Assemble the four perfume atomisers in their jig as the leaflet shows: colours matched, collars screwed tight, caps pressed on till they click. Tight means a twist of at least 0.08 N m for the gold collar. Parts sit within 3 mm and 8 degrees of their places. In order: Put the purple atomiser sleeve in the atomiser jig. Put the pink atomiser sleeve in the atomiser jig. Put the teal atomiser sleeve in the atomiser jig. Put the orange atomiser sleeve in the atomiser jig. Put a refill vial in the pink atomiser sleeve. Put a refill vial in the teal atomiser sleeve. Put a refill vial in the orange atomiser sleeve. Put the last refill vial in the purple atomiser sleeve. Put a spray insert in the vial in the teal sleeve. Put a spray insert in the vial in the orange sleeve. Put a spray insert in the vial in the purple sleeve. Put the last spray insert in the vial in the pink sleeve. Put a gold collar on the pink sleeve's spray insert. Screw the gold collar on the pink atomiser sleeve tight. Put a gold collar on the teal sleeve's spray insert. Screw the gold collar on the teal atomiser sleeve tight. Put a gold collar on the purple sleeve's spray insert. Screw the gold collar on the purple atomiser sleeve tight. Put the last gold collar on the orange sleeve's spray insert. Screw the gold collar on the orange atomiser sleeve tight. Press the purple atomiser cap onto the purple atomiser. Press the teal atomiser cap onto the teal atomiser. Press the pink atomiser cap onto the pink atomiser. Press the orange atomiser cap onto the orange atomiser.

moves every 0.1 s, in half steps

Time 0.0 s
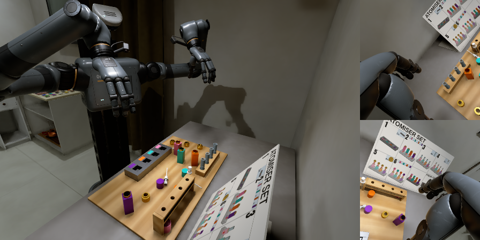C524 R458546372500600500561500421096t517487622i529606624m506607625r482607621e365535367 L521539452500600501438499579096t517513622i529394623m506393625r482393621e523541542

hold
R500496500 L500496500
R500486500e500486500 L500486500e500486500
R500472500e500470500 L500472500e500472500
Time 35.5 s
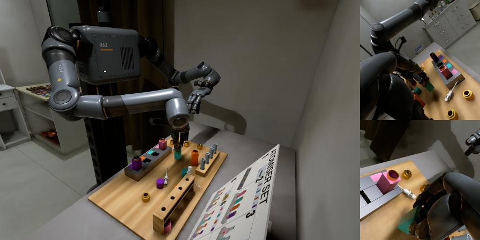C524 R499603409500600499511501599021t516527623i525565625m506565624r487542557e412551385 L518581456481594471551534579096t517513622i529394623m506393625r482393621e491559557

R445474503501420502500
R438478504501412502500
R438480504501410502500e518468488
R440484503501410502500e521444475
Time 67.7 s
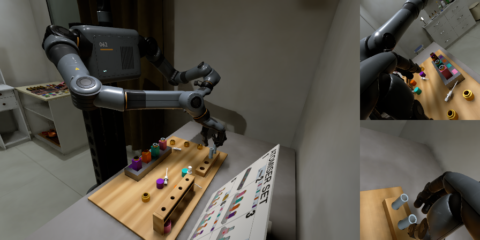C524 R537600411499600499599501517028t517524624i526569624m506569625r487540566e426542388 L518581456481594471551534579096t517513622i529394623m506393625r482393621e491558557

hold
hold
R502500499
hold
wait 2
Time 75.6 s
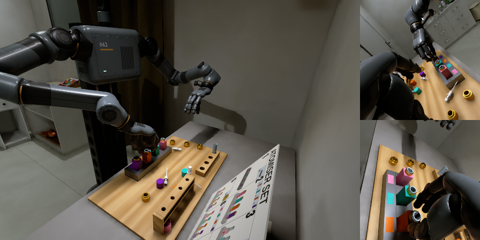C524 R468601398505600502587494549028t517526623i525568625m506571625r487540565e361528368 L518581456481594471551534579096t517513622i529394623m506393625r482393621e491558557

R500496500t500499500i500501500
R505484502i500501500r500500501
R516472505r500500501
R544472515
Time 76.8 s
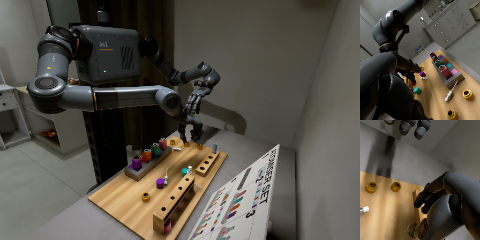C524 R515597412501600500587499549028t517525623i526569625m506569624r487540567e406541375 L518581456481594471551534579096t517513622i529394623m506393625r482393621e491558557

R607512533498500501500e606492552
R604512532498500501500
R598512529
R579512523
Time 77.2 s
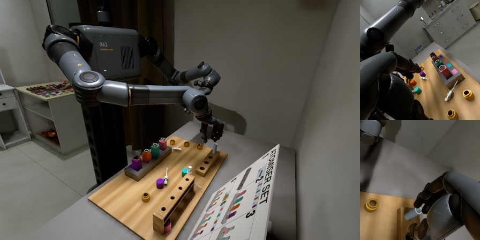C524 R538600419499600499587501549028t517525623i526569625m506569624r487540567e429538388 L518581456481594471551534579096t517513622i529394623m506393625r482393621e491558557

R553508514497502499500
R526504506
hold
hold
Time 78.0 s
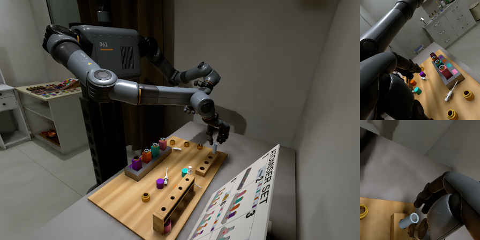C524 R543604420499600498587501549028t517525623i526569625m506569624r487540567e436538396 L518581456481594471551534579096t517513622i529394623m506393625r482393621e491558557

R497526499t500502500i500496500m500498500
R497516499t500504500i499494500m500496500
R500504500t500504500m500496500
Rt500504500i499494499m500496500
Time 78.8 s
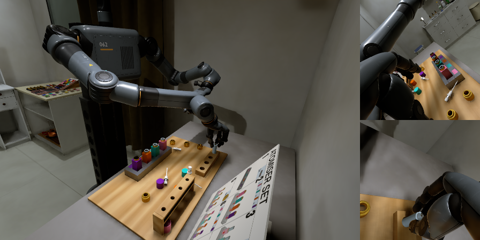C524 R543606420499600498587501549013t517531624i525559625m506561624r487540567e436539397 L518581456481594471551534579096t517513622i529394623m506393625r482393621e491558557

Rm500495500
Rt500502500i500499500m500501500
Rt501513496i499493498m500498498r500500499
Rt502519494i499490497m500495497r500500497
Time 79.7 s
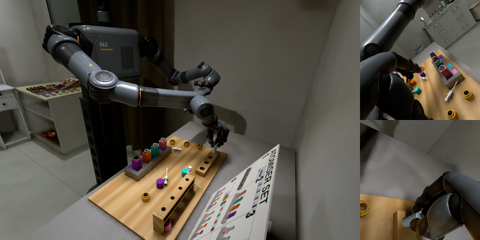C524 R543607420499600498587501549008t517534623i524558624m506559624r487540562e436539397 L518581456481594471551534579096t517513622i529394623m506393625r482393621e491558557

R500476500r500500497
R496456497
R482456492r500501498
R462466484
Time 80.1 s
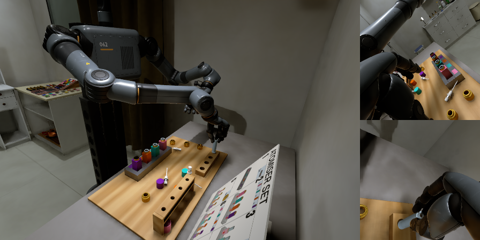C524 R541599419500600498587501549008t517534623i524558624m506559624r487540558e434538393 L518581456481594471551534579096t517513622i529394623m506393625r482393621e491558557

R432472471503498501500t502519493i499490496m500490495r500501499e436498432
R409472458t502521492i499488496m500489495r500501499
R393474454502500499500t503524490i499487495m500488494r500501499
R390474453t503525490i499486495m500487494r500501499
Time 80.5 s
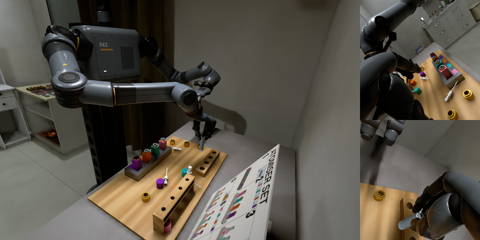C524 R523593412501600499587500549008t517534623i524558624m506559624r487542557e416538378 L518581456481594471551535579096t517513622i529394623m506393625r482393621e491558557

R388476454502500499500r500501499
R391476455
R390478453503498501500
R389480451503498501500e386460471
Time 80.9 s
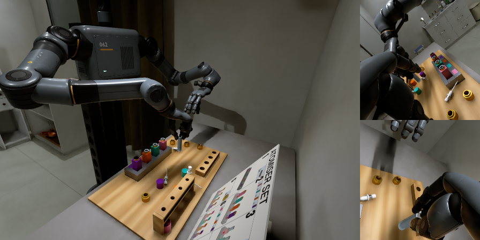C524 R502588403502600500587498549007t517534623i524557624m506559624r486543556e391535368 L518581456481594471551535579096t517513622i529394623m506393625r482393621e491558557

R389480451503500501500e387450480
R390480453502500499500e388444490
R390484453e388432499
R396488456e400428509
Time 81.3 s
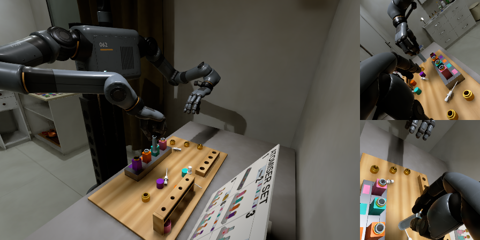C524 R474584392504600501587496549007t517534623i524557624m506559624r486543556e366522366 L517581456481594471551535579096t517513622i529394623m506393625r482393621e491558557

R416496464503500501500
R443504474
R472504486
R493502495
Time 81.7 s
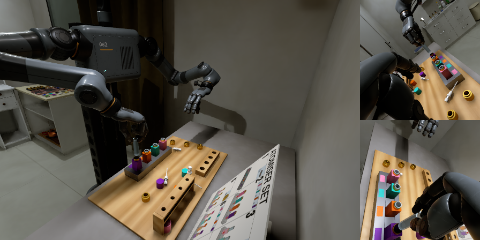C524 R461583386504600502587496549007t517534623i524557624m506559624r486543556e354513368 L517580456481594471551534579096t517513622i529394623m506393625r482393621e491558557

hold
hold
R499508503496500502500
R498518505492500502500
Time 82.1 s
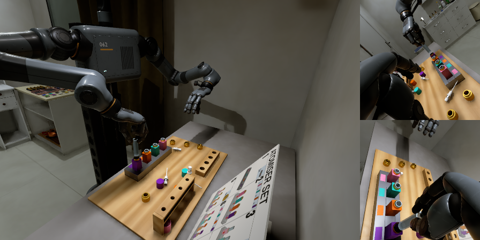C524 R461584386503600501587497549007t517534623i524557624m506559624r486543556e354513368 L518581456481594471551534579096t517513622i529394623m506393625r482393621e491558557

R500520504
R499520503
hold
R500504500
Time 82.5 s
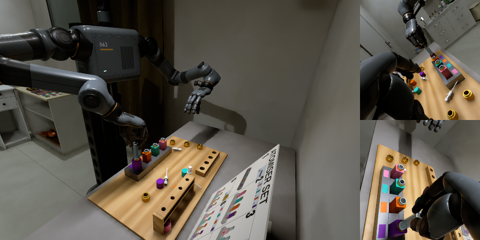C524 R461588387502600499587499549007t517534623i524557624m506559624r486543556e355515368 L518581456481594471551534579096t517513622i529394623m506393625r482393621e491558557

hold
hold
R500514500
R500530500
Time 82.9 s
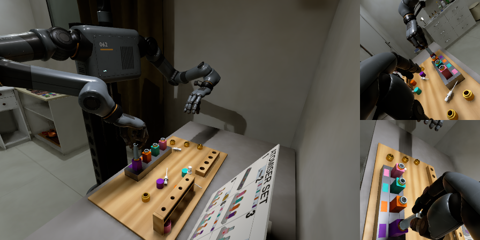C524 R461590387502600499587499549007t517534623i524557624m506559624r486543556e355516368 L518581456481594471551534579096t517513622i529394623m506393625r482393621e491558557

R500540500
R499544498
R500540500
R500534500
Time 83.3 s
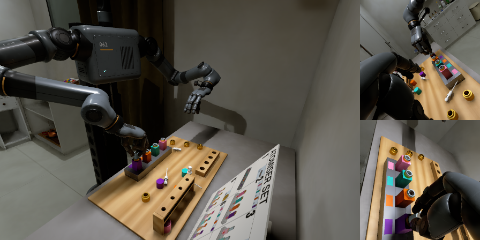C524 R461599387502600499587499549007t517534623i524557624m506559624r486543556e356522369 L518581456481594471551534579096t517513622i529394623m506393625r482393621e491558557

R498520501
hold
hold
Rt501513496i499493497m500493497
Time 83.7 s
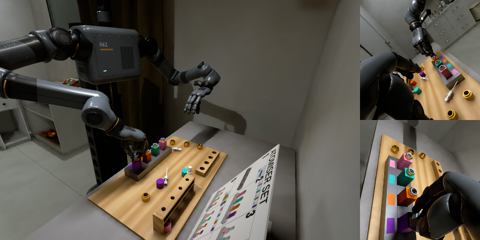C524 R461601387503600499587499549008t517534623i524557624m506558624r486543556e356523369 L518581456481594471551534579096t517513622i529394623m506393625r482393621e491558557

Rt500499500i500499500m500499500
Ri500501500m500501500
Rt500499500i500502500m500502500
Rt500499500i500502500m500503500
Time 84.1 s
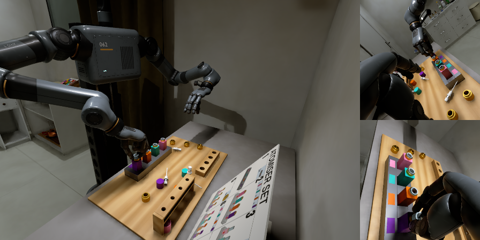C524 R461601387502600499587499549012t517531623i525559625m506559624r486543556e356523369 L518581456481594471551534579096t517513622i529394623m506393625r482393621e491558557

R500500500t500498500i500503500m500503500
Rt500494500i501509500m500508501r500499504
Rm500509501r500497506
Rt500497500r500498507
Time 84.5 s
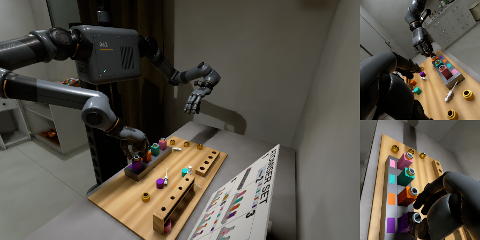C524 R461601387502600499587499549026t517526623i525567625m506568625r487541561e356523369 L518581456481594471551534579096t517513622i529394623m506393625r482393621e491558557

Ri500501500m500502500r500499506
Rm500499500r500500504
Rr500500503
R504494498t500502500
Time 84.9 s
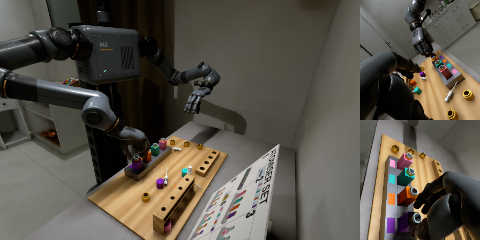C524 R461601387502600499587499549026t517526623i525568625m506568625r487540566e356523369 L518581456481594471551534579096t517513622i529394623m506393625r482393621e491558557

R511482496t501507499i500497499m500498499r500500499
R532478492498500501500t500501500i500499500m500499500r500500501
R560482485497502504500t501505499i500497499m500497499r500500499
R586486478496502505500t500499500i500501500m500500501r500500501
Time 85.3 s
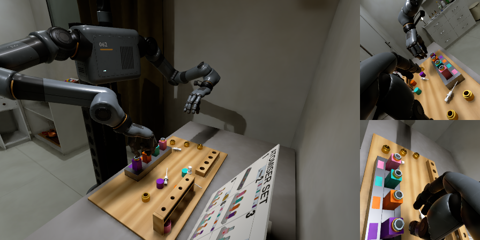C524 R470597384501600497588501548019t517530623i525565624m506566624r487540566e362525367 L517580456481594471552534579096t517513622i529394623m506393625r482393621e491558557

R601490472496504505500t500504499i500498499m500498499r500500499
R606492472496504505500t499497501i500501501m500500501r500500501
R607496474496502505500
R602498474496502505500
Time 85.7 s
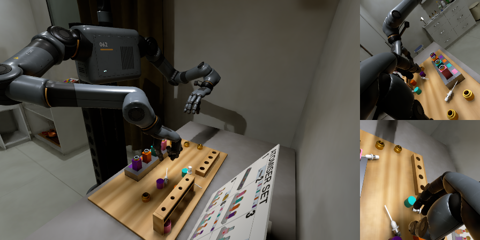C524 R493596378496600495588506547021t517528623i525566625m506566625r487540567e384532366 L518581456481594471551534579096t517513622i529394623m506393625r482393621e491558557

R602498474496504505500
R588498477495504503500e591496517
R566500483496502502500
R537500489
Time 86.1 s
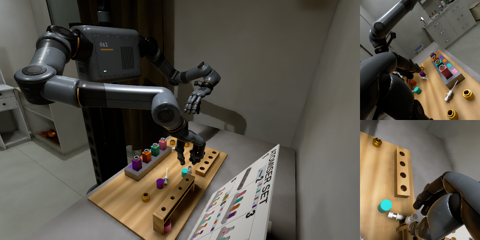C524 R510596373493599493589510545022t516528624i525566625m506566625r487540567e404532370 L518581456481594471551534579096t517513622i529394623m506393625r482393621e491558557

R513500495497500499500
hold
hold
hold
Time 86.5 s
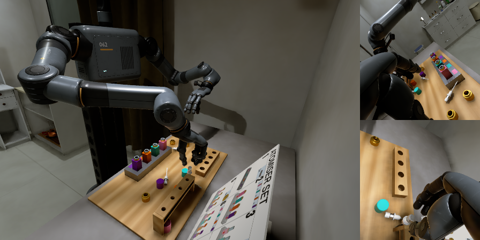C524 R511595372493599491589510545022t516528624i525566625m506566625r487540567e406532371 L517581456481594471551534579096t517513622i529394623m506393625r482393621e491558557

R500514500500498500500
R500526500
R498532501499498498500
R498530501t500503500i500497500m500496500
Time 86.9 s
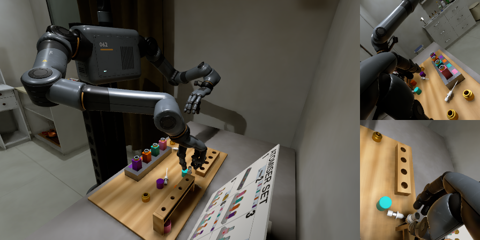C524 R511600372494599491588510546022t516528624i525566625m506566625r487540567e407534371 L518581456481594471551534579096t517513622i529394623m506393625r482393621e491558557

R500518500t500506500i499494500m500494500
R500506500m500494500
Rt500505500i499494500m500494500
Rt500505500i499494500m500494500
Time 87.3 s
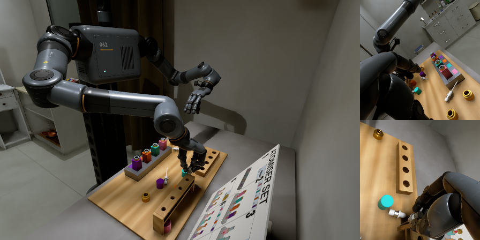C524 R511603373494599491588510546008t516534624i525559625m506558625r487540567e407535372 L518581456481594471551534579096t517513622i529394623m506393625r482393621e491558557

Rt500505500i499494500m500494500
Rt500501499i500496499m500498499
Rt501505498m500497498r500500499
Rt501509497i500496498m500496497r500500497
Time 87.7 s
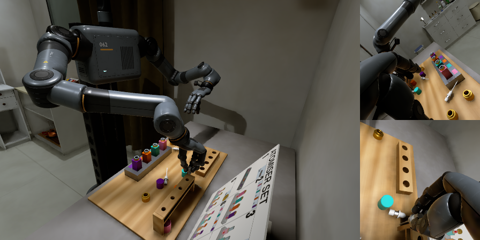C524 R511603373494599491588510546005t516534624i524557625m506556625r487540566e407535372 L518581456481594471551534579096t517513622i529394623m506393625r482393621e491558557

Rt502511497
Rt501508498m500497499r500500497
Rm500497499r500500497
R500496500r500500497
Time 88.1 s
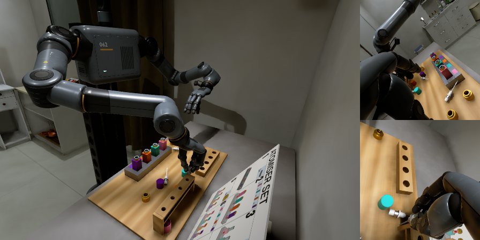C524 R511603373494599491588510546004t517536623i524557625m506556625r487540562e407535372 L518581456481594471551534579096t517513622i529394623m506393625r482393621e491558557

R496482502r500500497
R490466510
R471456530502498499500r500500497
R448452551504498498500
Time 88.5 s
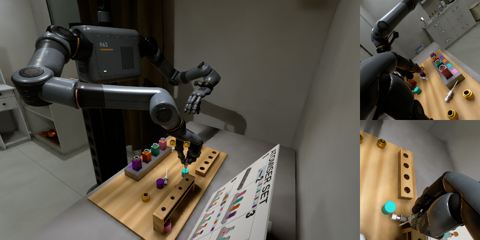C524 R506595377495600492588509547004t517536623i524557625m506556625r487540559e403533370 L518581456481594471551534579096t517513622i529394623m506393625r482393621e491558557

R433452566505498497500
R426454574506498499500t501509497i500495498m500496498r500501499e428480480
R425456580506498499500t501510497
R425460580506498499500r500501499
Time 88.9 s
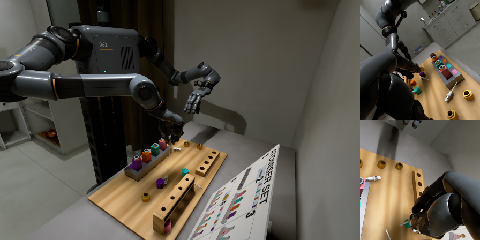C524 R493586391497600494588505548004t516536623i524557625m506556625r487541558e387530366 L517581456481594471551534579096t517513622i529394623m506393625r482393621e491558557

R422462579506498499500i500494498r500501499
R426470574506498499500r500501499
R442484561506500499500r500501499
R459496543504500500500
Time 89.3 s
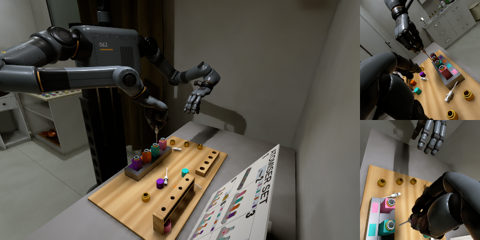C524 R477579408499600499588501548004t516536623i524557625m506556625r486543556e374528365 L517580456481594471551534578096t517513622i529394623m506393625r482393621e491558557

R480502522
hold
hold
hold
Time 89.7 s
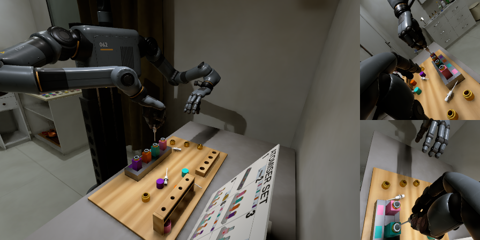C524 R476580410499600499587501549004t516536623i524557625m506556625r486543556e372528366 L518581456481594471551534579096t517513622i529394623m506393625r482393621e491558557

R498508501498500496500
R498514501495500496500
R498516501496500497500
R500518500
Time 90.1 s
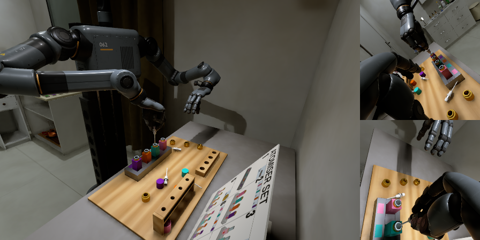C524 R475583410501600497587501549004t516536623i524557625m506556625r486543556e371529366 L518581456481594471551534579096t517513622i529394623m506393625r482393621e491558557

R500526500
R500536500
R500546500
R500550500
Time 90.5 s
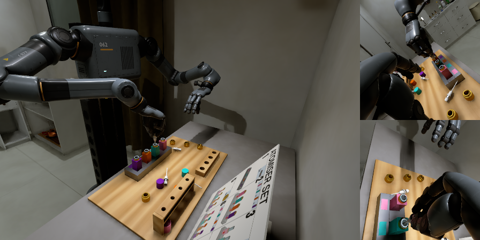C524 R475591410501600497587501549004t516536623i524557625m506556625r486543556e371533368 L518581456481594471551534579096t517513622i529394623m506393625r482393621e491558557

R500546500
R500538500
R500522500
hold
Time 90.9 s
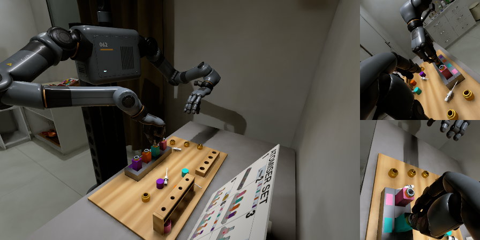C524 R475598410501600497587501549004t516536623i524557625m506556625r486543556e371537369 L518581456481594471551534579096t517513622i529394623m506393625r482393621e491558557

R500500500499500498500
hold
hold
Rt501507498i500496499
Rt500502499i500499499m500499499
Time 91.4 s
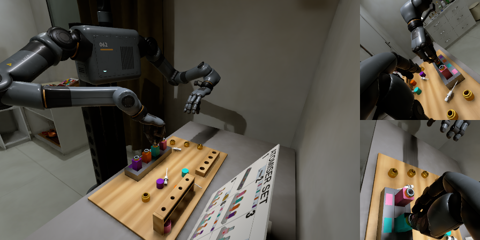C524 R475598410502600497587500549004t516536623i524557625m506556625r486543556e371537369 L518581456481594471551534579096t517513622i529394623m506393625r482393621e491558557

R500498500t500499500i500501500m500501500
Rt500499500i500501500m500501500
Rt500498500i500502500m500502500
R500500500t500498500i500502500m500503500
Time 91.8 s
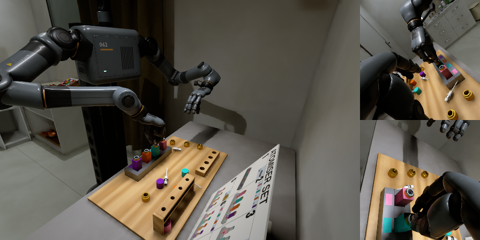C524 R475598410502600497587500549008t516534623i525559625m506558625r486543556e371537369 L518581456481594471551534579096t517513622i529394623m506393625r482393621e491558557

Rt500494500i501506500m500508500r500499502
Ri501506500r500499505
Rr500497506
Rr500498506
